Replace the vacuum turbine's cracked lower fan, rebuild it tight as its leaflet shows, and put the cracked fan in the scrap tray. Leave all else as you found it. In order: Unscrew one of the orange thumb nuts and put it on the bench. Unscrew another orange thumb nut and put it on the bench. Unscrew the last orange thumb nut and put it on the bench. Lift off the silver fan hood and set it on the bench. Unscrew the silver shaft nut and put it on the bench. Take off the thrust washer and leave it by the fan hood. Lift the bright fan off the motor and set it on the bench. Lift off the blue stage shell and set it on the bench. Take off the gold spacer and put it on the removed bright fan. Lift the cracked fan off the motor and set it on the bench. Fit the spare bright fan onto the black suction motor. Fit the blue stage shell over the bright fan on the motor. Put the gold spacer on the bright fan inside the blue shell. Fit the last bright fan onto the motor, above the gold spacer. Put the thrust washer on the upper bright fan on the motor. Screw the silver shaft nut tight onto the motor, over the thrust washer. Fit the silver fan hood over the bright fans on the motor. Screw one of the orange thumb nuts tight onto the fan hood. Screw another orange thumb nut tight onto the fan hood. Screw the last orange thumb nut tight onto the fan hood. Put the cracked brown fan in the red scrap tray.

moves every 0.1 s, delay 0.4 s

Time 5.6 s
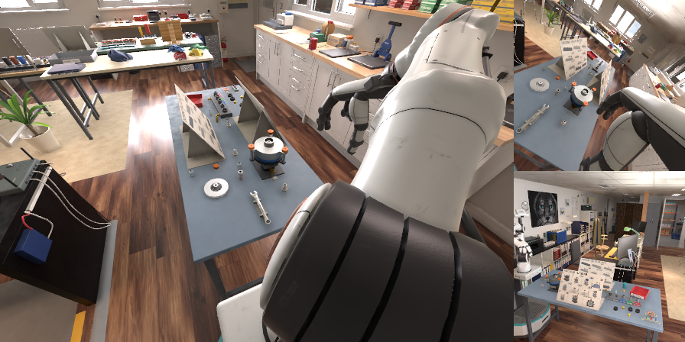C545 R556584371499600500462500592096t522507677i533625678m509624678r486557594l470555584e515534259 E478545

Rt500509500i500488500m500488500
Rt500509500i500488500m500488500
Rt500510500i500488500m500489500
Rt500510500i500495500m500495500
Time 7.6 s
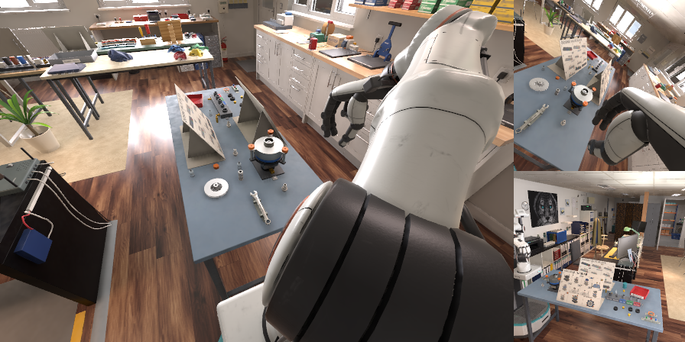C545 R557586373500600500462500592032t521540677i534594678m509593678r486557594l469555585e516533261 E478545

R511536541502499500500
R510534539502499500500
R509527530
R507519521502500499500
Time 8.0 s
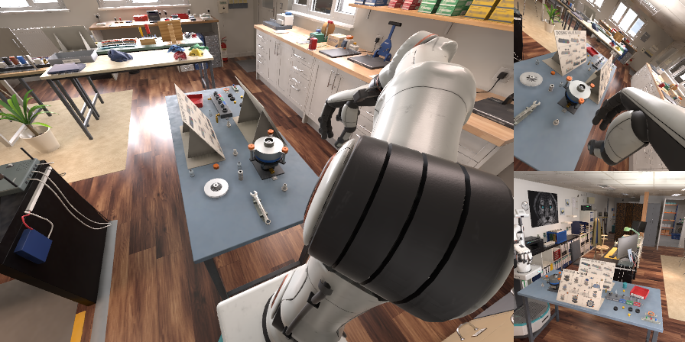C545 R561600389500600498460501592033t521540677i534594678m509593678r486557594l469555585e525532274 E478545

R503509511
hold
hold
hold
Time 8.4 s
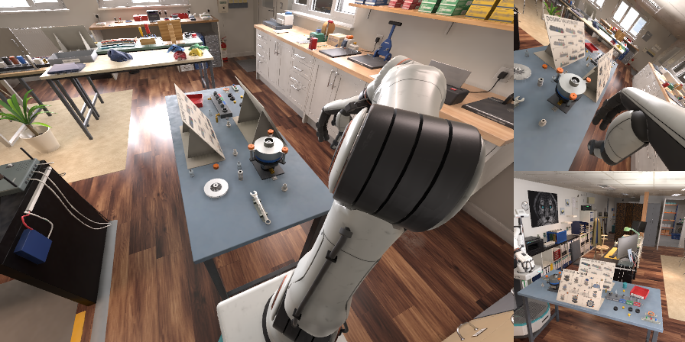C545 R565612402500600498459501591033t521540677i534594678m509593678r486557594l469555585e532534286 E478545

hold
hold
R499498499
hold
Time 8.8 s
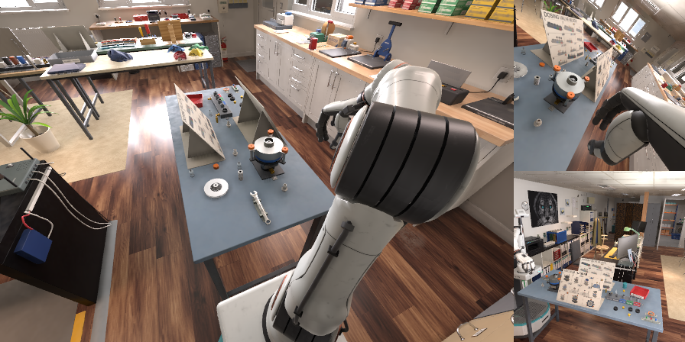C545 R565613403500600500459500591033t521540677i534594678m509593678r486557594l469555585e532534287 E478545

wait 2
R494501501500504500500
R488503503500510500500
R480505505500517500500
R475506506500522500500
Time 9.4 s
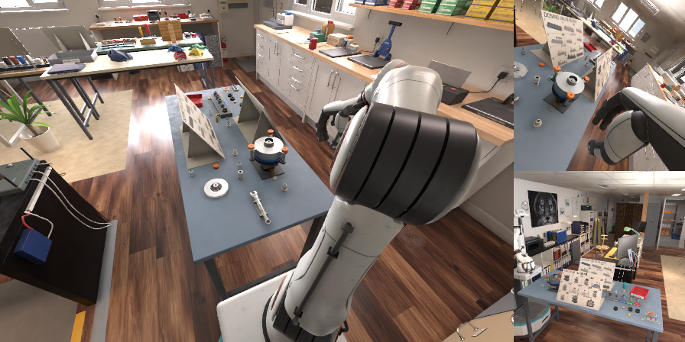C545 R565612403500600500459500591033t521540677i534594678m509593678r486557594l469555585e532534287 E478545

R473506507501522499500
R476505507501519499500
R477505506501519500500
R478505506501519500500
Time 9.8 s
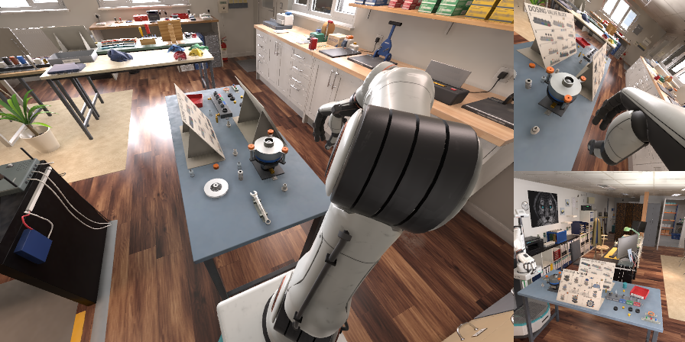C545 R559614405499600499478501597033t521540677i534594678m509593678r486557594l469555585e528533281 E478545

R478504506501518499500
R479505506501517499500
R478506506501518499500
R477506506500519500500
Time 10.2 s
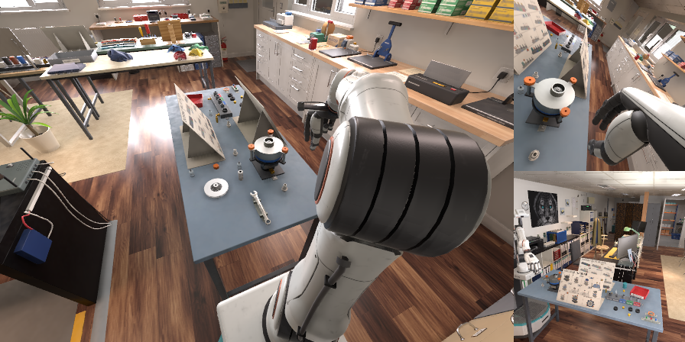C545 R549617408499600499509501600033t521540677i534594678m509593678r486557594l469555585e525533277 E478545

R476505506500519500500
R479505506500517500500
R482505505500515500500
R488507504500511500500
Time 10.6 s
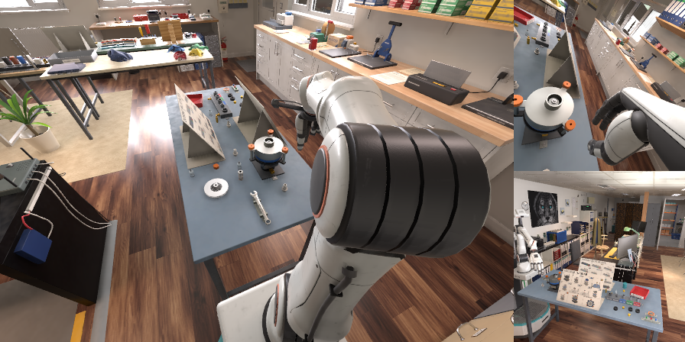C545 R539620411500600500536500593033t521540677i534594678m509593678r486557594l469555585e524533278 E478545

R494508502500506500500
R498506500
hold
hold
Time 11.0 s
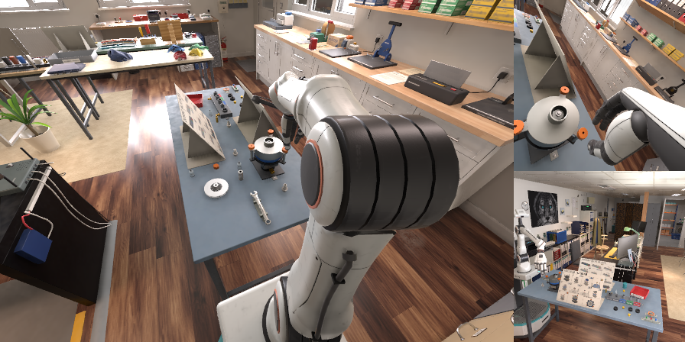C545 R531622413499600500558500581033t521540677i534594678m509593678r486557594l469555585e523533284 E478545

hold
hold
hold
hold
R501500499
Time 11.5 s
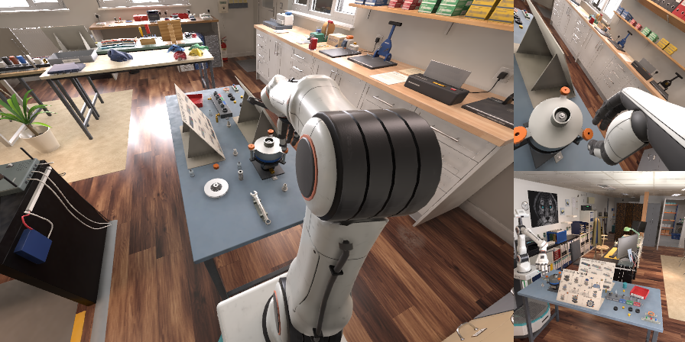C545 R530625414500600500561500579033t521540677i534594678m509593678r486557594l469555585e523533285 E478545

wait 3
R495500501500500499500
R491502503
R493506503
R496509502
R499510500
R501510500
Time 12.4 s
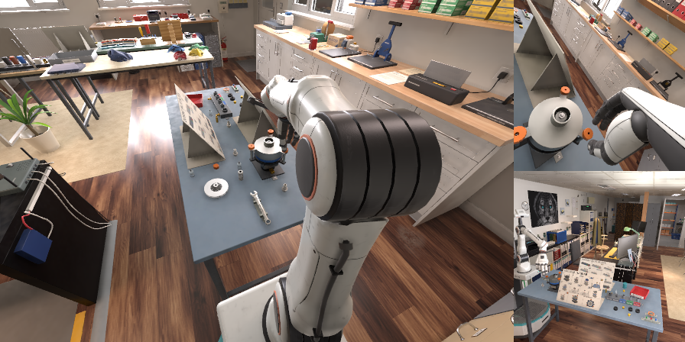C545 R528625414500600500561500579033t521540677i534594678m509593678r486557594l469555585e522534286 E478545

R505506505
R509502509
R512499506
R514499500
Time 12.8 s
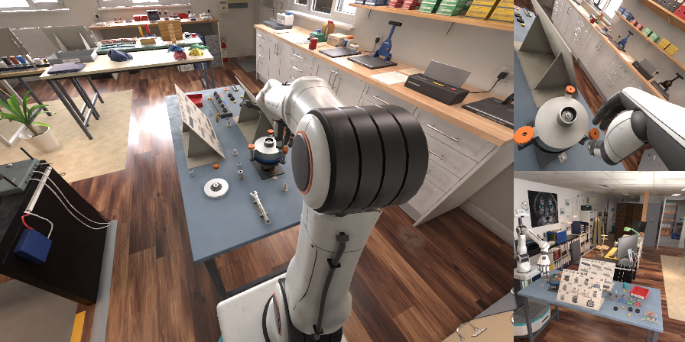C545 R527629415501600500561500579033t521540677i534594678m509593678r486557594l469555585e522534288 E478545

R516499501t499506499
R515499505t499509498
R511500511t500512498
R506500514t503514497
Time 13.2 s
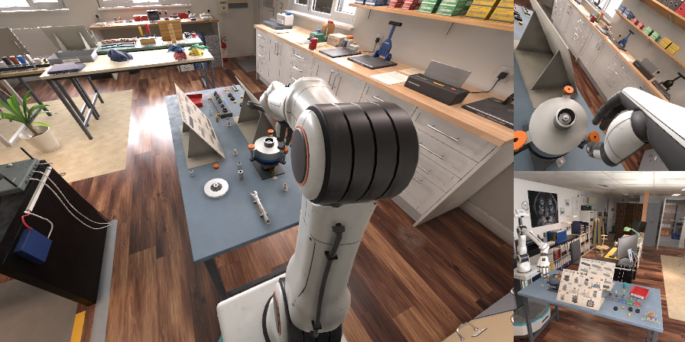C545 R531630417500600499561500579039t522533678i534594678m509593678r486557594l469555585e523534290 E478545

R499499514t506514498
R493499514t509511499
R488500509501501500500t509505500
R485499505t509499501
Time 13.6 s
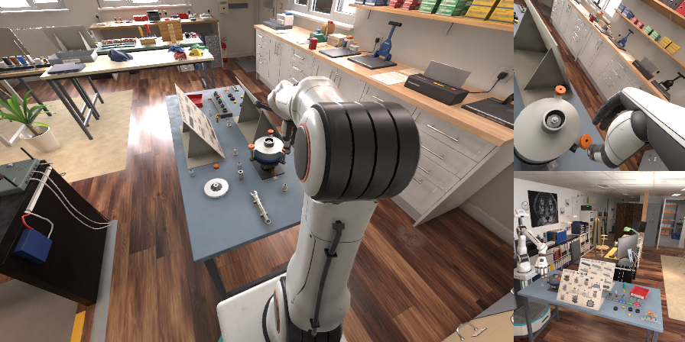C545 R536630420500600499561501579038t515534677i534594678m509593678r486557594l469555585e523535294 E478545

R486499499t503495501
R488499494t500493501
R492499489t498491502
R496499486t497491502
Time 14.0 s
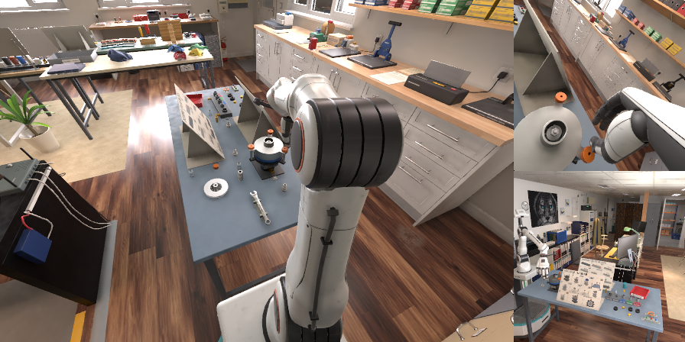C545 R533630424500600499561500579024t523548675i534594678m509593678r486557594l469555585e522536297 E478545

R501500485t495491502
R506500485t493491501
R512500488t491493501
R515500493t491498500
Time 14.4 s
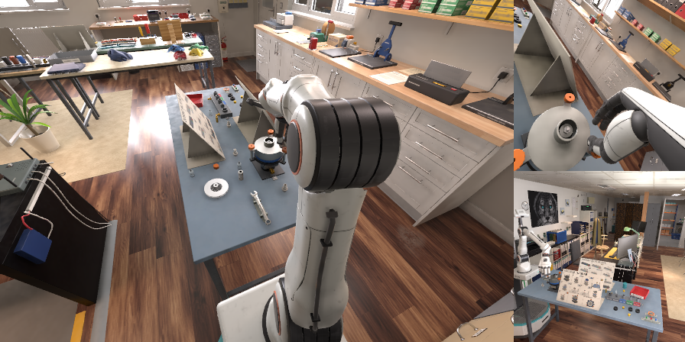C545 R528630422500600500561499579027t527545676i534594678m509593678r486557594l469555585e522535294 E478545

R516500500t493503499
R515499505t495506499
R511499509t498509498
R506499513t501510498
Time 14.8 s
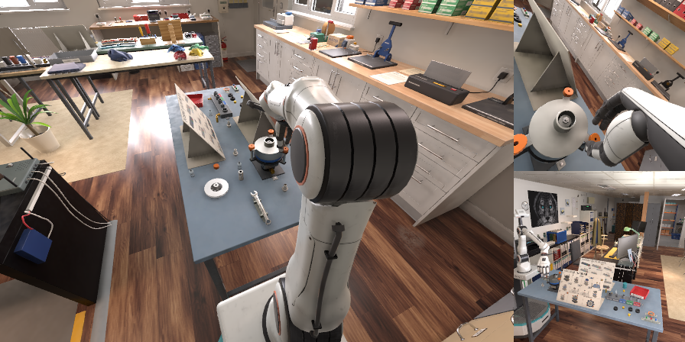C545 R531630418500600500561500579040t523532678i534594678m509593678r486557594l469555585e523534290 E478545

R500499514t505511498
R494499514t508510499
R489499510t511507500
R485499505t513502501
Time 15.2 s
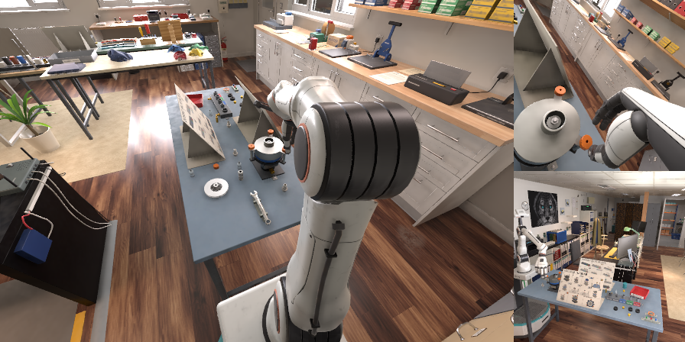C545 R535630420500600500561500579040t513532677i534594678m509593678r486557594l469555585e523535293 E478545

R484499499t512496502
R487500494t506494502
R491501489t503491503
R496500486t499492502
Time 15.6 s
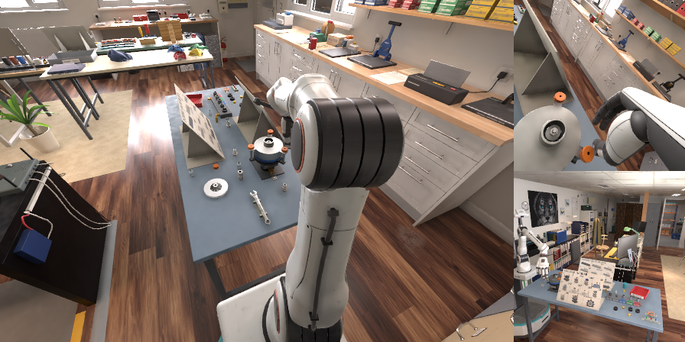C545 R533630425500600500561500579024t518548674i534594678m509593678r486557594l469555585e522536297 E478545

R501499486t496494501
R506499487t494494501
R511499489t492495500
R515500493t491498500
